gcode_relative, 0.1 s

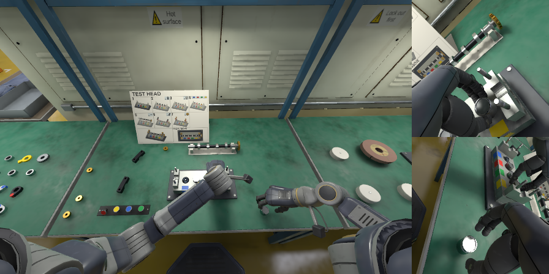R 292 -262 59, 0 0 -100, 34 94 0, 46, tips 15 16 124, 23 77 125, 6 77 125, -10 41 66, -22 40 59. L 422 -65 73, -1 1 -100, -100 8 1, 23, tips 14 -28 124, 22 -66 125, 7 -66 125, -10 -43 56, -22 -41 51. Base. Camera 110 -3 710, 66 -1 -75, -2 -100 0

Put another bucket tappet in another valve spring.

T1 G91 G1 X0.0 Y0.0 Z0.0 A0.0 B0.0 C0.0 S45.7
T2 G91 G1 X-0.1 Y0.3 Z-2.2 A0.0 B0.0 C0.0 S7.9
